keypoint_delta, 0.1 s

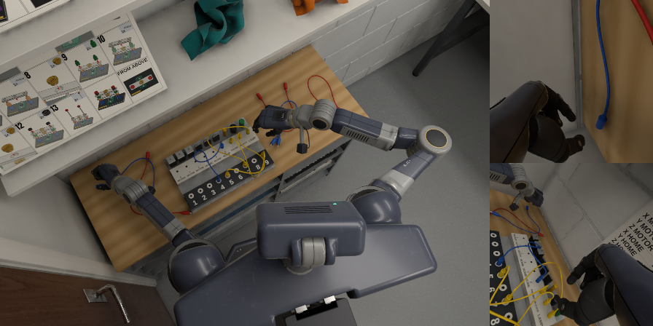R 65 1183 508, -23 97 6, -95 -24 22, 12, tips 15 28 124, 15 66 125, 6 44 75, -10 40 66, -22 39 59. L -517 1386 399, -76 62 -18, 22 -1 -98, 11, tips 15 -28 124, 15 -65 125, 6 -43 75, -10 -40 66, -22 -39 59. Base. Camera 1444, 1 95 32, 100 -1 0

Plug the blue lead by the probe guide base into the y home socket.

R500500500496499501505501499t500500500i500501500m500500501r500500500l500500500 L498514499498496498497496507t499500500i500500500m500500500r500500500l501500500
